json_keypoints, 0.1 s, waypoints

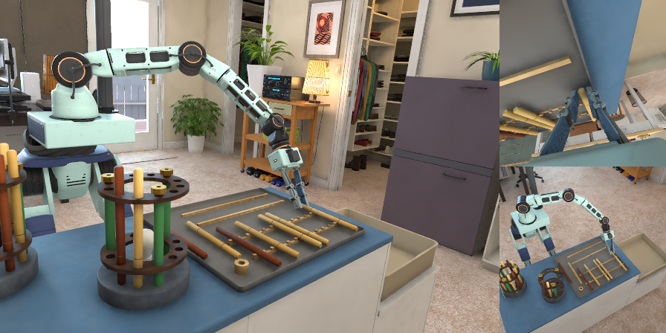R 538 528 731, 58 -2 -82, 4 100 0, 20. Base. Camera 1232 -363 1131, -71 66 -25, 67 74 7
{"arm": {"points": [469.3, 531.2, 829.5, 537.6, 508.0, 731.5, 539.2, 548.3, 731.4]}, "base": [0.0, 0.0, 0.000]}

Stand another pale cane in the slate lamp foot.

{"arm": {"points": [469.6, 531.9, 830.4, 537.8, 518.9, 732.0, 538.3, 538.9, 731.8]}, "base": [-0.5, -0.3, 0.000]}
